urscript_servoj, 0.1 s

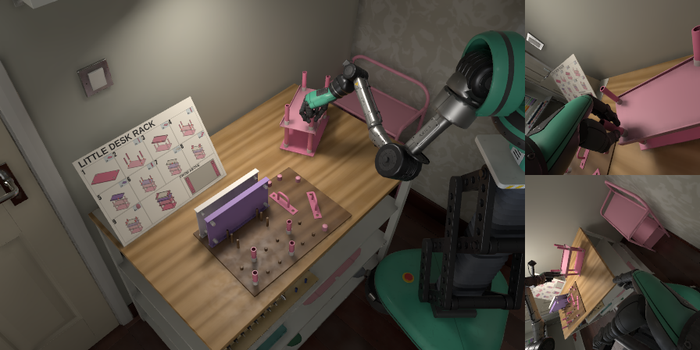R joints 8 55 -32 118 -81 56 -119, 306 -51 255, -49 86 -13, 64 26 -72, 96, tips 15 -12 123, 21 106 124, 4 106 125, -13 107 122, -28 104 102. L joints -14 28 25 110 -7 -92 65, 312 562 168, -4 7 -100, -12 -99 -7, 5, tips 15 -38 123, 24 -56 125, 4 -59 125, -10 -43 56, -22 -42 51. Torso joints 380. Base. Camera -848 728 1152, 68 0 -74, 0 -100 -1
servoj([0.1460, 0.9533, -0.5555, 2.0658, -1.4116, 0.9852, -2.0840]) # right
rq_move(0) # right
set_thumb([0.015, -0.012, 0.123]) # right
set_index([0.021, 0.106, 0.124]) # right
set_middle([0.004, 0.106, 0.125]) # right
set_ring([-0.013, 0.107, 0.122]) # right
set_little([-0.028, 0.104, 0.102]) # right
servoj([-0.2373, 0.4947, 0.4311, 1.9240, -0.1150, -1.6091, 1.1412]) # left
rq_move(242) # left
set_thumb([0.015, -0.038, 0.123]) # left
set_index([0.024, -0.056, 0.125]) # left
set_middle([0.004, -0.059, 0.125]) # left
set_ring([-0.010, -0.043, 0.056]) # left
set_little([-0.022, -0.042, 0.051]) # left
set_torso([0.380])
set_base([0.000, 0.000, 0.0000])

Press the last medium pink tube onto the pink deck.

servoj([0.1468, 0.9523, -0.5563, 2.0652, -1.4125, 0.9854, -2.0832]) # right
servoj([-0.2369, 0.4931, 0.4284, 1.9207, -0.1183, -1.6050, 1.1439]) # left
rq_move(240) # left
set_thumb([0.015, -0.036, 0.123]) # left
set_index([0.024, -0.057, 0.125]) # left
set_middle([0.004, -0.060, 0.125]) # left
set_little([-0.021, -0.041, 0.051]) # left
